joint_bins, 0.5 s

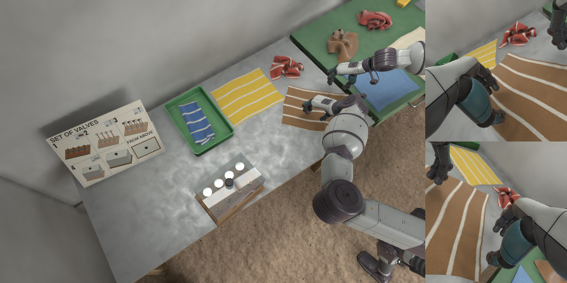R joints 131 40 -100 90 74 -49 33, 899 -108 63, 3 1 -100, 91 42 3, 50, tips 21 23 153, 30 93 155, 6 93 155. L joints 139 37 -110 103 58 -70 89, 839 104 65, 4 -1 -100, -98 -21 -4, 49, tips 21 -23 153, 30 -93 154, 6 -93 154. Torso joints 292. Base. Camera 526 850 1268, 37 -20 -91, -58 -81 -6

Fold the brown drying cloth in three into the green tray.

121 119 137 111 164 131 63 108 128 128 128 128 128 128 128 128 128 130 120 127 141 134 92 179 106 128 128 128 128 128 128 128 128 128 125 128 128 128
